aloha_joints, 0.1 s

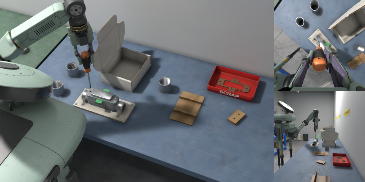R joints -73 117 53 105 51 114 -97, 572 65 259, 0 0 -100, 74 -67 0, 31. Torso joints 589. Base. Camera -342 -640 1249, 61 32 -72, 43 -90 -5
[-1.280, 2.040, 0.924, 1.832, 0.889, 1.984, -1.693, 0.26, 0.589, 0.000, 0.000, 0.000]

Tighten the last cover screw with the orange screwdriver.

[-1.297, 2.033, 0.929, 1.840, 0.895, 1.978, -2.165, 0.00, 0.589, 0.000, 0.000, 0.000]
